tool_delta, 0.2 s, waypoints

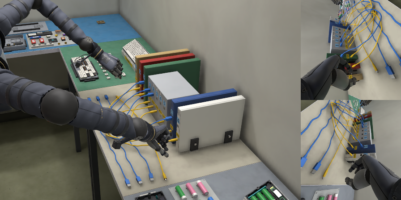R 63 864 1115, 57 82 -1, 2 0 100, 9, tips 15 30 124, 15 64 126, 6 44 74, -10 40 66, -21 39 59. L -156 862 1715, 43 82 38, -67 1 74, 9, tips 15 -30 124, 15 -64 125, 6 -43 74, -10 -40 66, -21 -39 59. Base. Camera 983, 0 50 86, 100 -1 0

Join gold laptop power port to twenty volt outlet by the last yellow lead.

R502502503505493512501t500500500i500500500m500500499r500500500l500500499 L507500505492494488500t500500500i500499500m500500499r500500500l500499499 B500500500
